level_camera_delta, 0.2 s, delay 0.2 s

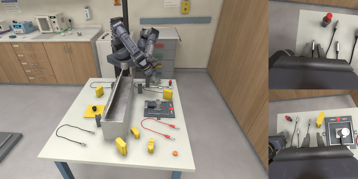R 139 611 1003, 54 84 -4, -8 1 -100, 23. L 197 739 1195, 54 84 -5, -10 1 -99, 28. Base. Camera 1574, -2 57 82, 100 4 0

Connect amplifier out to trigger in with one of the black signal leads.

R500500500 L496500500500500500501 B500500500
